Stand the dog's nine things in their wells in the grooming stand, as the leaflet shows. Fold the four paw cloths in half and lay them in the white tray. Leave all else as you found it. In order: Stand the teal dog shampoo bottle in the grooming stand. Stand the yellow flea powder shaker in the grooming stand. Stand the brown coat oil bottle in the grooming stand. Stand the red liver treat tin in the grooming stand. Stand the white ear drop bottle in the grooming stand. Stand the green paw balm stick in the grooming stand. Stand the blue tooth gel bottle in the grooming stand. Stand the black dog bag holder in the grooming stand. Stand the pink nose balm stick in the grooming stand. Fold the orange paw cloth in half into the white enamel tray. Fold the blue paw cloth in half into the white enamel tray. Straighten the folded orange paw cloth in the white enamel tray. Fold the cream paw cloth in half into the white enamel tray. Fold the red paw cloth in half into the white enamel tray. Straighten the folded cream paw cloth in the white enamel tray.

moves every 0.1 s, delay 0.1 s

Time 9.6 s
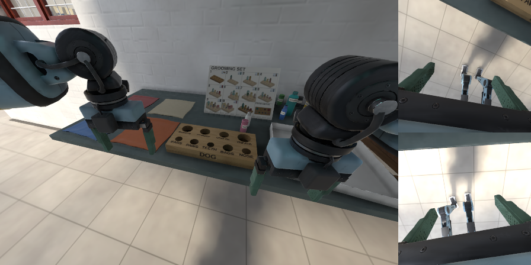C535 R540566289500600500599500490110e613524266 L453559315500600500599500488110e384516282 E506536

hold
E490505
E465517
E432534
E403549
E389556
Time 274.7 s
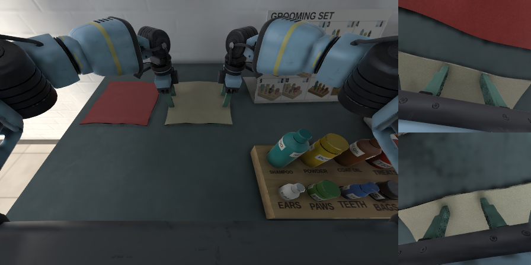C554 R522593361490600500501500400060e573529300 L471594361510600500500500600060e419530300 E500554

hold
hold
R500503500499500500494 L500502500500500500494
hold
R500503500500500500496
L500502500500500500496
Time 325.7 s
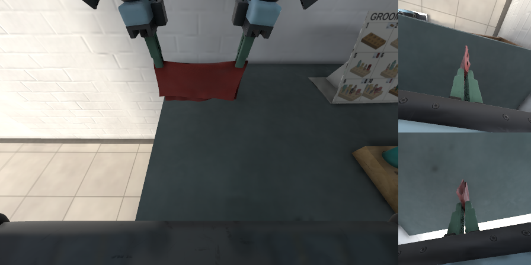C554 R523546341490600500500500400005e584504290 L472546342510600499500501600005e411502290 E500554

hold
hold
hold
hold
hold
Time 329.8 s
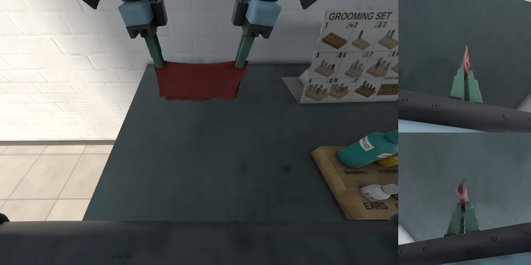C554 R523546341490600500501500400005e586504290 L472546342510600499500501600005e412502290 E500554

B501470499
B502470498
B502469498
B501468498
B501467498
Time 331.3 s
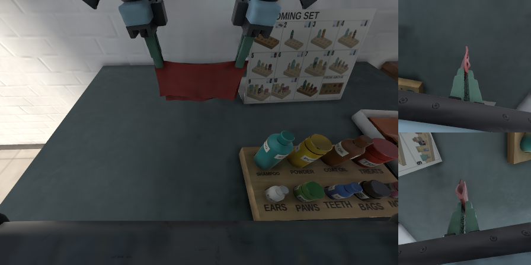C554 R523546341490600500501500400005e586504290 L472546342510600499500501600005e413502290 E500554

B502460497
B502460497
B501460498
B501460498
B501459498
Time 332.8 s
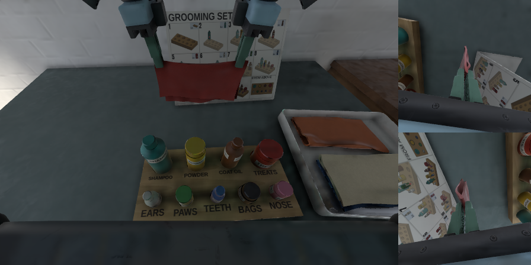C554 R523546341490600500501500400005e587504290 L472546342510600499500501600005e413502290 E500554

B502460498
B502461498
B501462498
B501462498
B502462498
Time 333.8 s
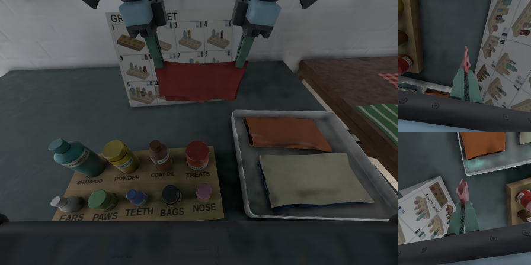C554 R523546341490600500501500400005e586504290 L472546342510600499500501600005e413502290 E500554

B501466498
B502467498
B502468498
B501469498
B501470498
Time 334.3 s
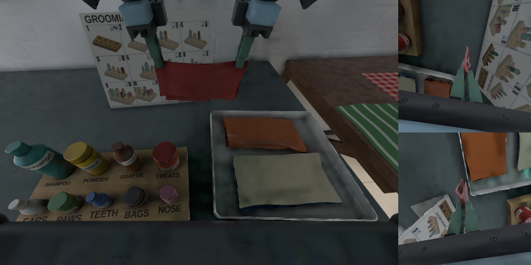C554 R523546341490600500501500400005e586504290 L472546342509600499500501600005e412502290 E500554

B501471498
B501472498
B501473499
B501475499
B501476499
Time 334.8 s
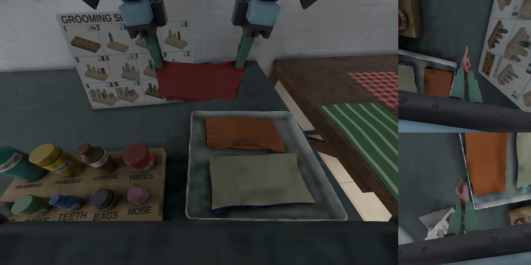C554 R523546341490600500501500400005e585504290 L472546342509600499500501600005e412502290 E500554

B501476498
B501477499
B501479499
B501480499
B501481499
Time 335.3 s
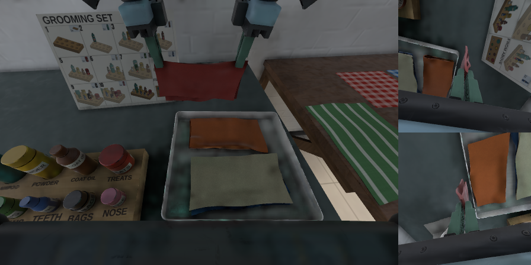C554 R523546341490600500501500400005e585504290 L472546342509600499500501600005e412502290 E500554

B500483499
B500484499
B501485499
B501486499
B500488499
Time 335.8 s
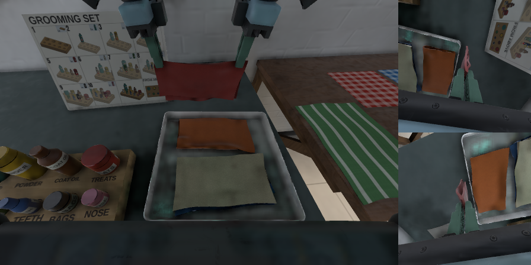C554 R523546341490600500501500400005e585504290 L472546342509600499500501600005e411502290 E500554

B500490499
B501491500
B501492500
B500493500
B500494499
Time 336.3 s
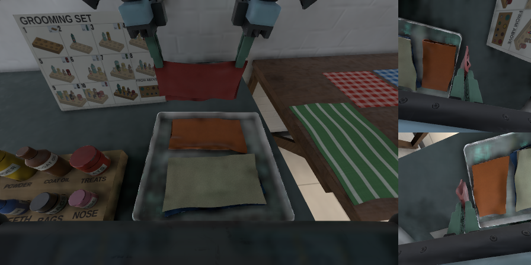C554 R523546341490600500501500400005e584504289 L472546342509600499500501600005e411502289 E500554

B500496499
B500498500
hold
hold
hold
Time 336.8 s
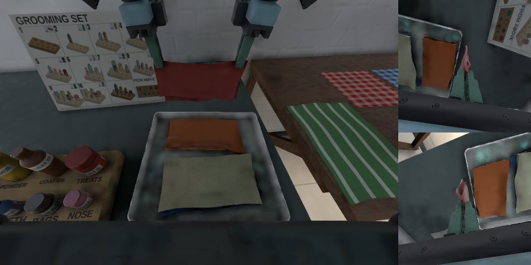C554 R523546341490600500501500400005e584504290 L472546342509600499500501600005e411502290 E500554

hold
hold
hold
hold
hold
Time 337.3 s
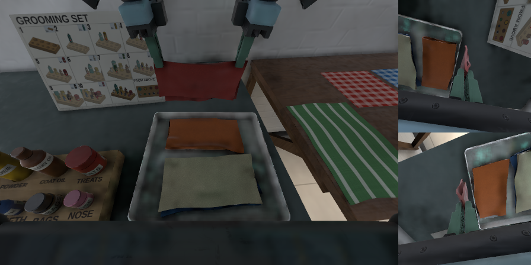C554 R523546341490600500501500400005e584504290 L472546342510600499500501600005e411502290 E500554

hold
hold
hold
hold
hold
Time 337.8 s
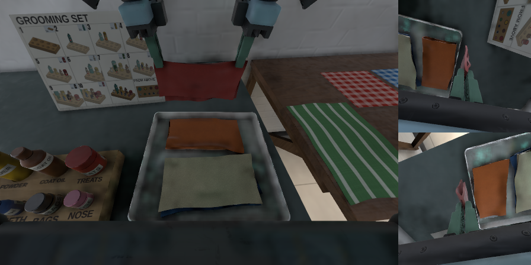C554 R523546341490600500501500400005e584504290 L472546342510600499500501600005e411502290 E500554

hold
R501500492 L501500492
R501500484 L502500484
R502500475 L503500474
R502500468 L503500468
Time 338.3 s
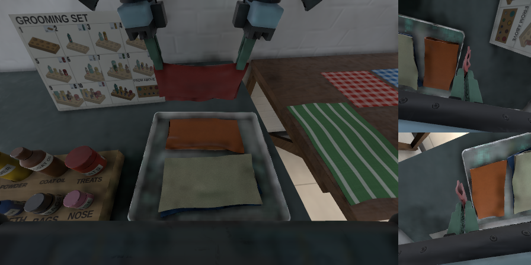C554 R523546337490600500501500400005e589503288 L472546337509600499500501600005e407501288 E500554

R502500465 L503500465
R502500464 L503500465
R503500465499501500500e517494488 L504500465e486503495
R503500465e517499490 L504500465500501499500e487504496
R502501465e516507494 L503501465e488507497
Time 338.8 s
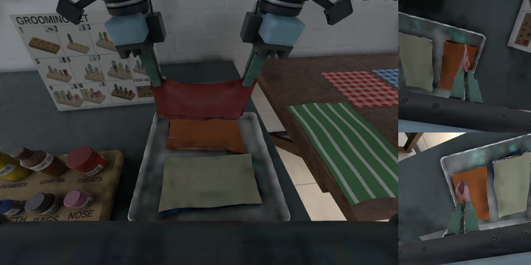C554 R525546318490600500500500400005e599502282 L474547318510600499500501600005e399501284 E500554

R502501465e514505493 L504500465e491506498
R502501465e513503493 L504501465
R502500466e512507496 L503500466500500500500
R502501468 L503500468e496501498
R502501472499501501500 L503500472e498506502
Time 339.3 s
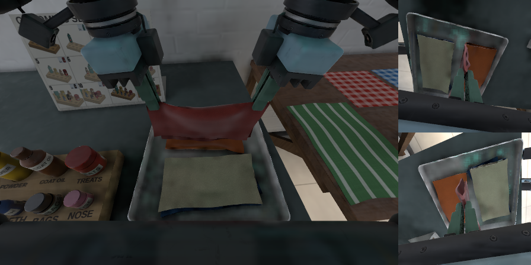C554 R526547298490600500500500400005e606504279 L475547299510600500500500600005e395501282 E500554

R502500478 L502501478e500504502
R501499485 L502500485
R500500492 L501500492
R500500498
hold
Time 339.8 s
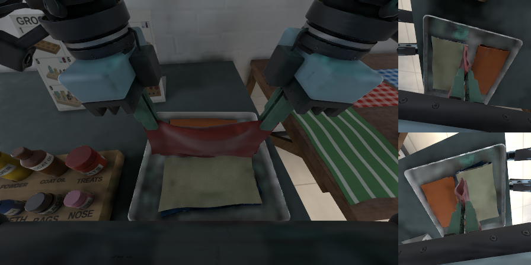C554 R527547290490599500499500400005e608504277 L476547290510600500500500600005e394502282 E500554

hold
hold
hold
hold
R500504500 L500504500
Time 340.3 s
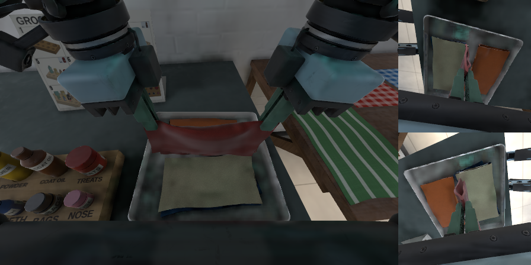C554 R527547290490599500499500400005e608504277 L476547290510600500500500600005e394502282 E500554

R500509500 L500509500
R500515500498500499500 L500515500498501500500
R500518500495500499500 L500518501495501500500
R500519503493500500500 L500519503493500500500
R500518505492500501500 L500518505492500500500
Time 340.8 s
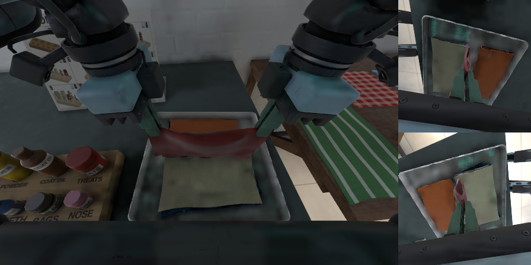C554 R527554290491599495499495400005e608508279 L476554290510599495501505600005e394507285 E500554

R500516508490500500500 L500516507490500500500
R500513510488500500500 L500513510488500500500
R500511512487500500500 L500511512487500500500
R501511513488500500500 L500510512487500500500
R501511513488500500500 L499511513488500500500
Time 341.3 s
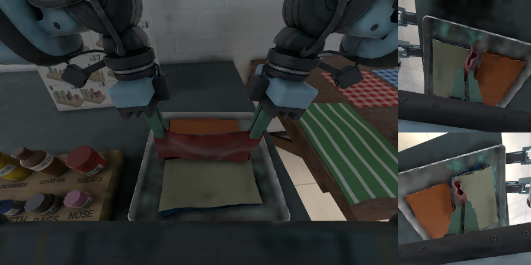C554 R527561295490596474500474403005e605516284 L477561295510596474501526597005e397516289 E500554

R500511512489500500500 L499511513489500500500
R500511513490500500500 L500511513490500500500e509511507
R500511513490500500500e489508508 L500511513490500500500e509510507
R501511512490500500500 L500511513490500500500e511510507
R500511512491500500500 L500512513491500500500
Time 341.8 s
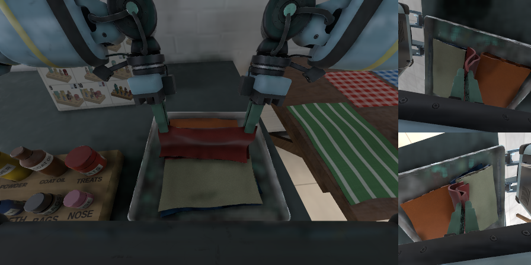C554 R527567302490589455500455411005e599522289 L476567302510589455501545589005e402523293 E500554

R500513513491500500500 L500512512491500500500
R500513513491500500500 L500513512491500500500
R501513512491500500500 L500513512492500500500
R500512512492500500500 L500512512493500500500
R500512512494500500500 L499512512493500500500
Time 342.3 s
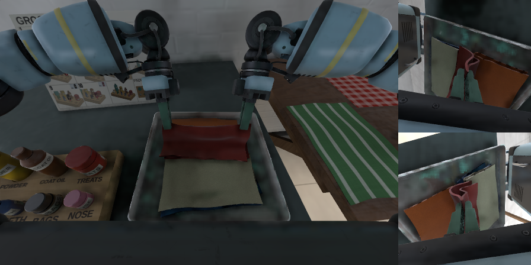C554 R527574309490580441500440420005e592529294 L476574309510580441501559580005e409530297 E500554

R500513512494500500500 L499513512494500500500
R500512511494500500500 L500512512495500501500
R500511510495500500500 L500511510495500501500
R500508508497500500500 L500508507496500500500
R500506506 L500506505
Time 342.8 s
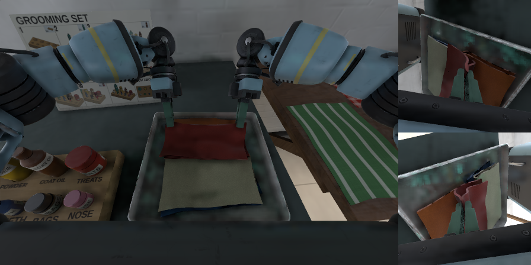C554 R527580315490573433500432426005e585535297 L476580316509573432500568574005e416535299 E500554

R500503503499500499500 L500503503
hold
hold
hold
R500501501499500501500 L500501501498500500500
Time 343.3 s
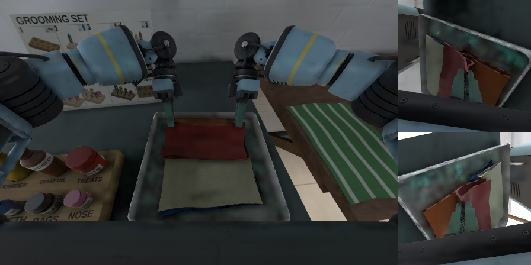C554 R527581317490572432499431427005e584535297 L476581317510573432501568573005e416536299 E500554

R500503502 L500504503
R500506504498500500500 L500506504497500500500
R500508505497500500500 L500507505497500500500
R500508506497500500500 L500508506498500500500
R501507506 L500508506498500500500
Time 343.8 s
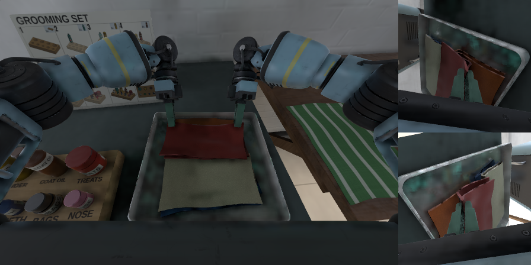C554 R527584319490570429500429430005e581538298 L476584319510570429501571570005e420539300 E500554

R500507505 L500507506
R500506505 L500507506
R500505505 L500505505
R500503504 L500504503
hold
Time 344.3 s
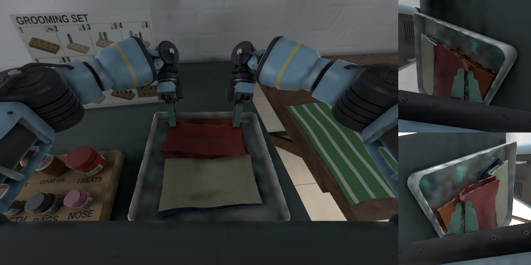C554 R527587322490570429500428430005e578540299 L477587322510569428501572569005e424541300 E500554

hold
R500500500
hold
R500500500499500500512 L500499500500500500512
R500499499 L499498499
R500498497 L499497498
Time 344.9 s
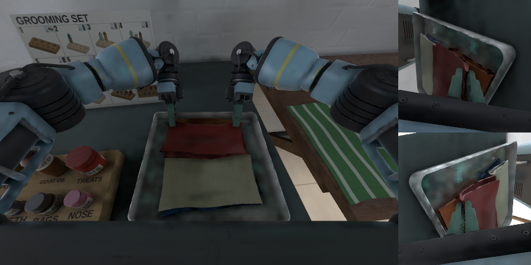C554 R527587322490569428500428431017e577540299 L476587322510569428501572569017e424541300 E500554

R500498498500501500500 L500497498
hold
hold
hold
R500497502e497494501 L500498503501500500500
R500494505501499500500e495491501 L500495505502499500500
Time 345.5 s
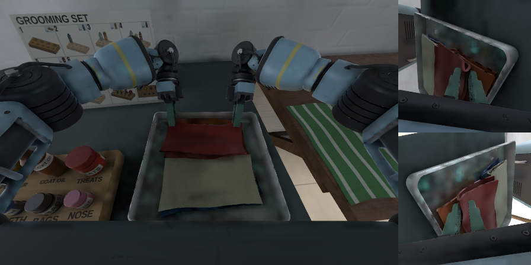C554 R527587321489569428499428431017e578539299 L476586321510569428501572569017e423540300 E500554

R500491508503499500500e494486501 L500492508503499500500
R500489510504500500500 L500490510504500500500
R500487510505500500500 L501487510505500500500
R500488508506500500500 L500487508507500501500
R500486505508500500500 L500486505508500500500
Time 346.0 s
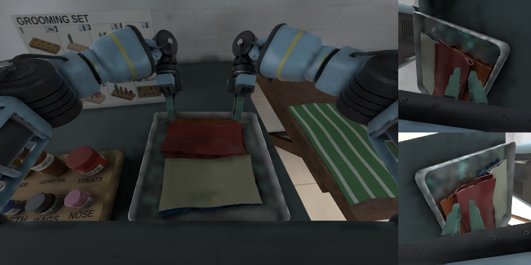C554 R527581326490574433500433426017e576533299 L476581326510574434500567575017e424535301 E500554

R500485503509500500500 L500485503508500500500
R500485502509500500500 L500486501508500500500
R500488501508500500500 L500488500508500500500
R500491500506500500500 L499491500507500500500
R500493500504500500500 L500494501505500500500
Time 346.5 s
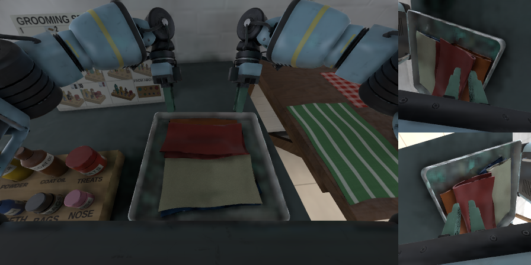C554 R527574327490583446500445416017e582526297 L476574327510584446500554584017e419529299 E500554

R500497500502500500500 L500497501
hold
hold
hold
R499497492503500500494 L500493497502500500540
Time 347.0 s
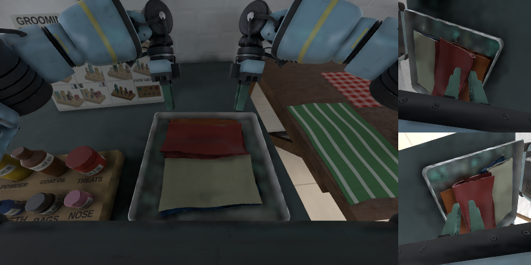C554 R527573327490585448500448415017e582525297 L476573327510585449500552586017e418528299 E500554

R498493483505500499500 L500485493505501500540
R498490474508500499497e522483489 L498476489508501500540e482478492
R496491466510500499500 L495471486510500500540
R496495461510499499497 L492469484512500500540
R496500460510499499500 L491470484512500500540
